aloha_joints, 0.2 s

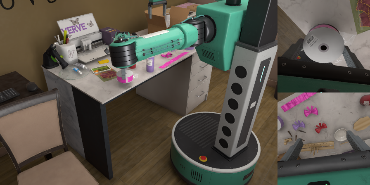R joints 106 8 -87 81 -76 98 -106, 575 60 974, 0 0 -100, 0 100 0, 110. L joints 80 95 -92 129 83 -80 89, 367 465 749, 0 0 -100, 81 -58 0, 98. Torso joints 462. Camera -682 1090 1385, 69 -48 -54, -58 -82 -1
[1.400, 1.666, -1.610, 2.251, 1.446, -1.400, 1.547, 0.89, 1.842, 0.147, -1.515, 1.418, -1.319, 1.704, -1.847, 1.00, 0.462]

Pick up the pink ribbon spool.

[1.379, 1.615, -1.586, 2.274, 1.442, -1.406, 1.219, 0.80, 1.842, 0.148, -1.515, 1.419, -1.319, 1.703, -1.846, 1.00, 0.463]
